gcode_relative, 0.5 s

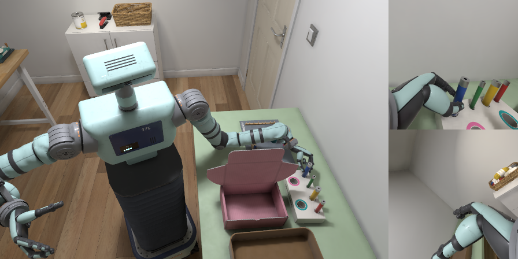R 414 -243 1268, 29 95 10, 96 -29 -2, 81, tips 13 -10 103, 18 89 104, 3 90 105. L 347 648 880, 79 -37 -49, -44 -90 -2, 6, tips 14 -26 104, 13 -52 105, 5 -38 53. Base. Camera 751 -40 1804, -65 26 -72, 39 92 -2

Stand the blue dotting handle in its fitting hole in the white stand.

T2 G91 G1 X0.2 Y0.4 Z-7.1 A0.0 B0.0 C0.0 S0.0
T2 M100 (thumb) 0.0 2.0 1.0
T2 M100 (index) -0.3 -2.1 0.1
